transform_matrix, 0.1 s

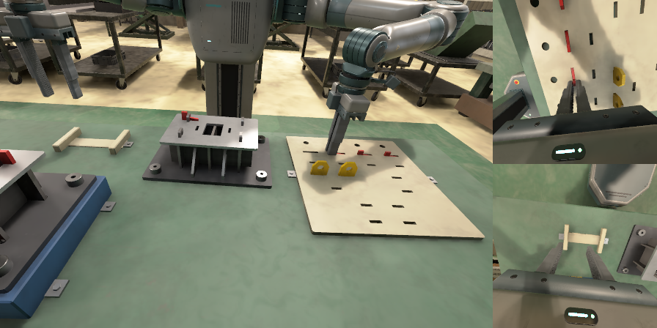R 508 -378 134, 0 0 -100, 4 100 0, 60. L 519 313 14, 0 0 -100, 100 0 0, 8. Camera 1072 51 358, -80 4 -60, 1 100 6
right matrix: -0.999 0.043 -0.003 0.508 0.043 0.999 0.003 -0.378 0.003 0.003 -1.000 0.134; gripper: 0.060
left matrix: 0.003 1.000 -0.004 0.519 1.000 -0.003 0.001 0.313 0.001 -0.004 -1.000 0.014; gripper: 0.008

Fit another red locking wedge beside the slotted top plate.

right matrix: -0.999 0.043 -0.003 0.508 0.043 0.999 0.002 -0.378 0.003 0.002 -1.000 0.134
left matrix: 0.003 1.000 -0.003 0.519 1.000 -0.003 0.001 0.314 0.001 -0.003 -1.000 0.014; gripper: 0.000
